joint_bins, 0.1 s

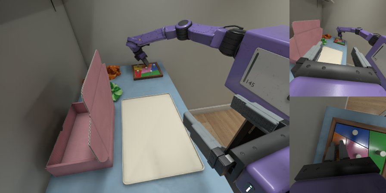R joints 100 76 60 55 43 122 99, 353 -706 38, -48 -14 -87, -28 96 0, 14. L joints 144 68 39 117 32 -55 101, 447 108 335, 5 -100 -7, -100 -5 5, 94. Torso joints 680. Base. Camera 602 233 516, -17 -74 -65, -96 27 -6

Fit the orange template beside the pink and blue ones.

128 128 128 129 128 128 128 87 128 128 128 128 128 128 128 255 128 128 128 128
